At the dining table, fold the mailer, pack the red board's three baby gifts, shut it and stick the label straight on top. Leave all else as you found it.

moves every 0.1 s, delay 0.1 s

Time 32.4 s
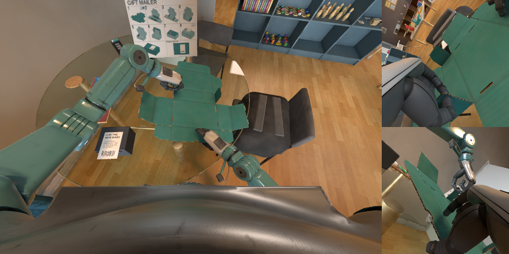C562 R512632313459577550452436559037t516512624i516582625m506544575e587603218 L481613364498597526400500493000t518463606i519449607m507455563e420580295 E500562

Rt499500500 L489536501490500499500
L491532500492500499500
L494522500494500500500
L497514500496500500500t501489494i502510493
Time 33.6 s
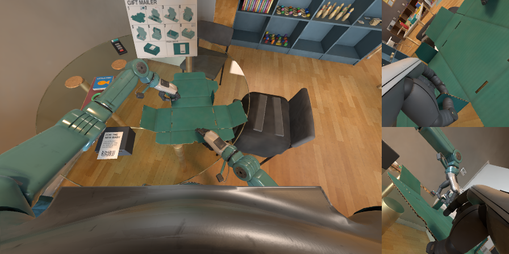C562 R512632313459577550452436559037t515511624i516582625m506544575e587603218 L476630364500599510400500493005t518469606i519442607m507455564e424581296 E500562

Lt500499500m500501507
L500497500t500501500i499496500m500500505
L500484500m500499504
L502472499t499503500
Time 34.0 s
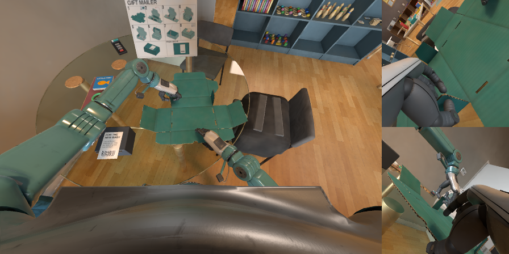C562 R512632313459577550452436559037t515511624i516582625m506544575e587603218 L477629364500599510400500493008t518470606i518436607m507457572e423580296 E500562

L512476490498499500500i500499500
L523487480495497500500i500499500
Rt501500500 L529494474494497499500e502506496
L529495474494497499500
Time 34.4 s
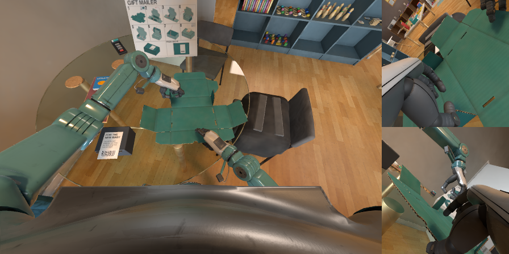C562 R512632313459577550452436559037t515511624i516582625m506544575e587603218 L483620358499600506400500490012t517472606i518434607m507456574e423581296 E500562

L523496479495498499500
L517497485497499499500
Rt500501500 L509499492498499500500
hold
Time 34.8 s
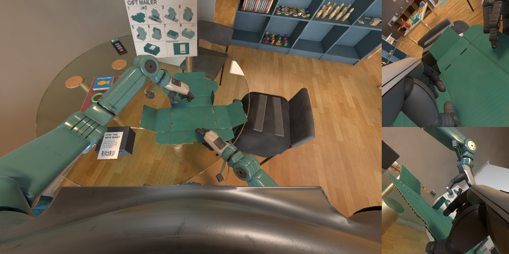C562 R512632313459577550452436559037t516511624i516582625m506544575e587603218 L492619350500600501401500488012t517472606i518434607m507456574e424583295 E500562

hold
hold
Rt499501501 Lt500501501i500498503m499500501
Lt501507509i499491511m499500512
Rt499501500 Lt502518516i500476517m498489532
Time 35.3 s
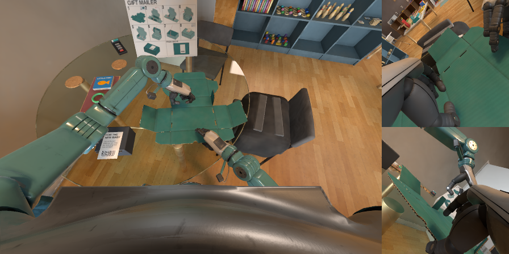C562 R512632313459577550452436559037t515511625i516582625m506544575e587603218 L492619349500600500401500487014t517473607i517432610m506456575e425583295 E500562

Lt501531515i502469513m498459546
Lt500530508i504476505m499446537
Lt498521501i504489500m500457516
Lt497509498i502494498m500477501
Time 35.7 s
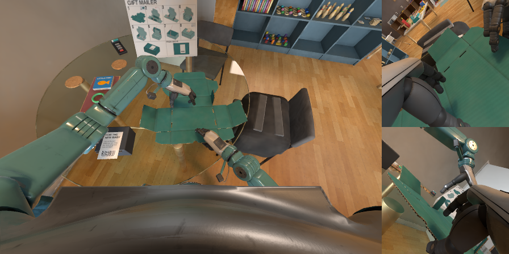C562 R512632313459577550452436559036t515512625i516582625m506544575e587603218 L492619350500600500401500487092t518509624i520398625m504406626e425583295 E500562

Lm500488499
Rt500499500
Lm500496500
hold
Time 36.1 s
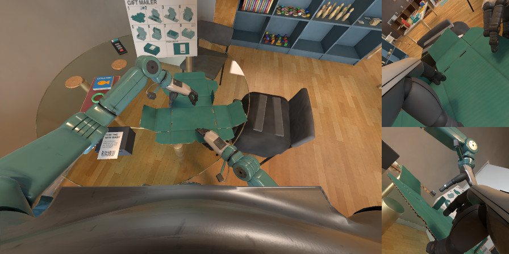C562 R512632313459577550452436559037t515511624i516582625m506544575e587603218 L492619349500600500401500487096t515512623i521398625m504394625e425583295 E500562

Rt500500499
hold
hold
hold
hold
hold
Rt500500501
hold
hold
Rt500501500
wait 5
L500517503500496500500t500489502i500503500m500505500
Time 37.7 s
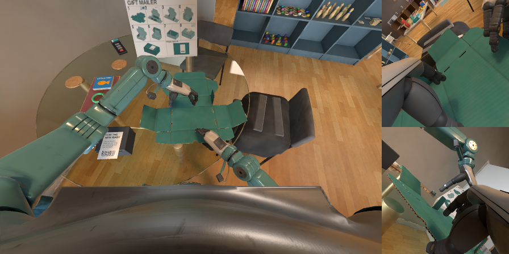C562 R512632313459577550452436559037t515511624i516582625m506544575e587603218 L492619349500600500401500487096t515512623i521398625m504394625e425583295 E500562

L499533505500493500500i500509500m500511500
L499536504500495500500m500512500
L500529502t500495500i501505498m500510500
L500522500i501500499m500505500
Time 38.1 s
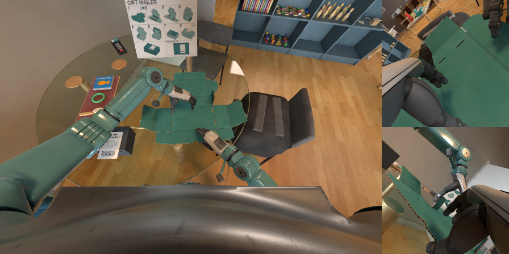C562 R512632313459577550452436559037t515511624i516582625m506544575e587603218 L492632351500600499402500481078t516501625i521408626m504407625e427586292 E500562

L500516500t500496500i500502500m500503500
L500510500i500503500
L500506500t500493501i500506501m500503500
R502500501500497500500 L500506500t500491501i500507501m500503500
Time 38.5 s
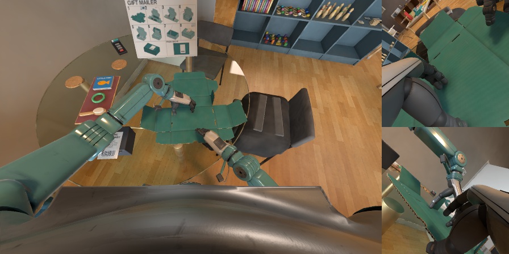C562 R512632313459577550452436559037t515511624i516582625m506544575e587603218 L492637351500600500402500481073t516498625i521410625m504410625e428587291 E500562

R504500503500494500500 L500509500t500492500i500505500
R506499504500493500500 L499512499
R506497505499493499500t499500500i499498500 L499515499
R504494505497494497500t499504500i500496500m500500499 L498515498i500502500
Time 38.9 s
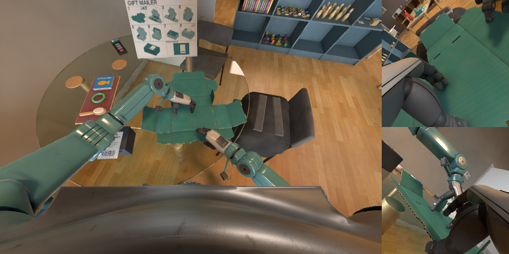C562 R514632314455577545446436555038t517510625i515582625m506544575e597601227 L492637352501600501402501481069t516497624i521413625m504413625e428588292 E500562

R501492506495496495500t499511499i501491499m500500497 Lt499495500i500500501m500499500
R499488508493497493500t499521498i501483498 Lt499496500i500499500
R498485512492497491500t499522497i501484497m500500497 Li500498500m500498500
R498485517491497489500t499521496i501487497m500500497e486509524 L498515498499500501500t499497500
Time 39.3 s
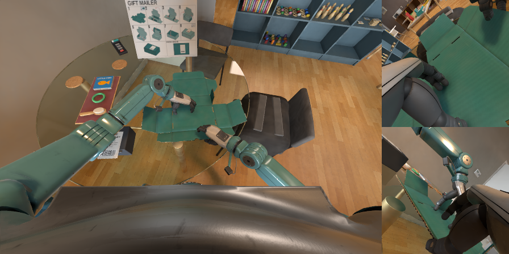C562 R514629315459584537439445557024t517517624i516568624m506544572e597601230 L492637352501600501402501481069t516497624i521413625m504412625e428588292 E500562

R497486521491496489500t498499500i499510502m500500502e485508534 Lt499498500
R496487524492496491500t497494501m500499503e489504540
R496490526494496493500t496493501e492500542 Lm500498501
R497494528495496494500t495498500m500500502e493497541
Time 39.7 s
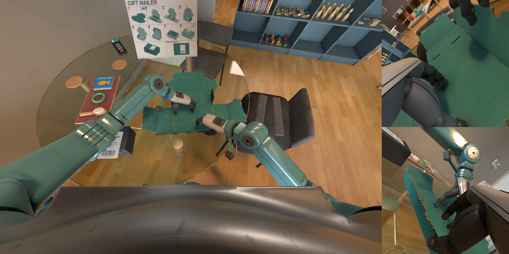C562 R513624324471593523428463559028t518516625i515575625m506543573e591604247 L493637352501600500402501480070t516497624i521413625m504412625e429588292 E500562

R497497529496495494500t495500500m500501501e493495540 Li500497501
R498500531496495494500t494503500e492493539 Li500497500
R499503530496495494500 Lt499499501
R499506525t493504500
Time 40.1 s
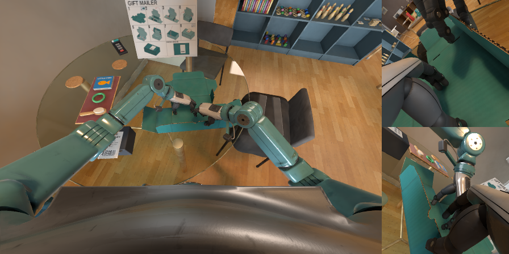C562 R512624334477596515422473556029t518515625i515575626m506544574e588601263 L493637352501600501402501480070t516497624i521413625m504412625e429588292 E500562

R500509520t493504499
R500512513t493505499
R500515509t493505499
R500517506
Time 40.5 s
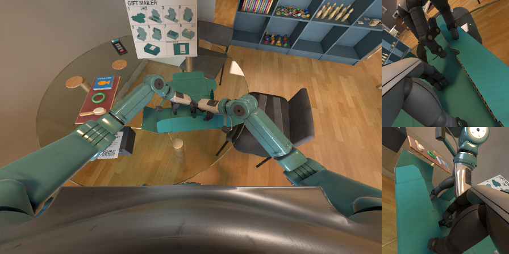C562 R512627340478596515421473555028t515517625i515575626m506544574e586600266 L493637352501600501402501480069t516497624i521413625m504412625e429588292 E500562

R500520504
R500519504
R500518503 Li501497500
R500516503500499500500
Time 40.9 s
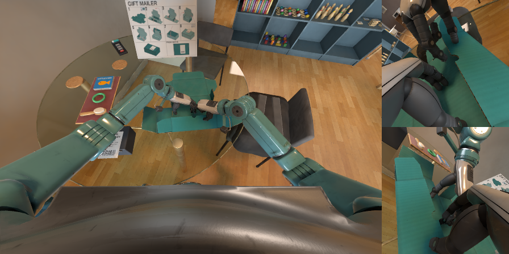C562 R512629340479597515421474556026t514519624i515575626m506544574e586601267 L492638353500600501402501480069t515497625i520413625m504412625e429588292 E500562

hold
hold
Rt496502500
hold
Rt497501501
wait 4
Rt497501500
hold
Rt497500500
hold
hold
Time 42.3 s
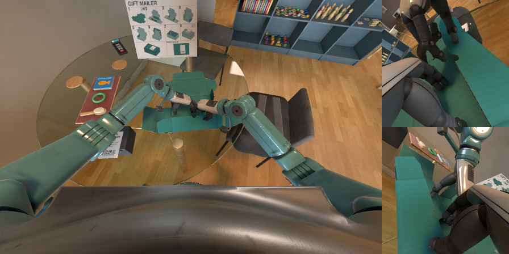C562 R512629341480597515421475556026t515519624i515575626m506544574e586601267 L493637353500600501402501480069t516497625i521413625m504412625e429588292 E500562

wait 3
Rt498500501
hold
R500514502
R500502500
R500490496500499502500
R501484482502501505500
R502485468504504507500t498500500
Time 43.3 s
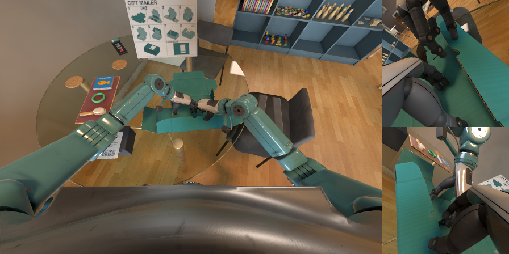C562 R513624336478596516422473556027t514518625i515576626m506544574e588601264 L493637352501600501402501480070t516497625i521413625m504412625e429588291 E500562

R503488466504505507500
R503488474504504506500
R502484486t502500500
R504480493501499500500t502505499i500497500
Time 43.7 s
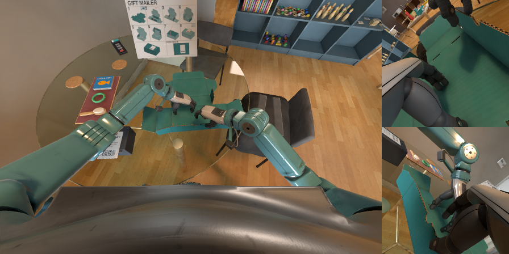C562 R513618325472593523427464558027t513518625i515576626m506544574e592603252 L493637352500600501402501480070t516497625i521413625m504412625e429588292 E500562

R520488492502490494500t502511499i500491500e526486505
R539501487505479489500t501513500i500488500e548470505
R549509485506473486500t500508500i500490500e555460503
R550513486505473485500t501507498i501492498m500500499e548459501
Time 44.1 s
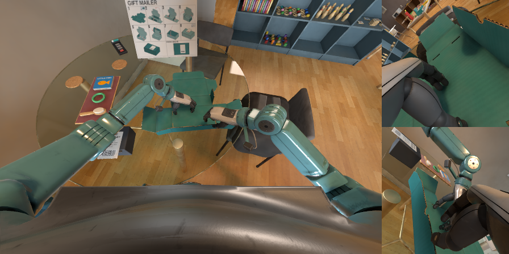C562 R527616320479595523411472536009t515530625i515564626m506544574e608592253 L492637352501600501402501480070t516497625i521413625m504412625e428588292 E500562

R547523489504474486500t500501500i500497500m500500501e535467499
R543533493504477487500t500501499i500497499m500500501
R533534497503482490500t501509498i502489497m500500498
R522528500502488493500t500501500i500499500m499500500
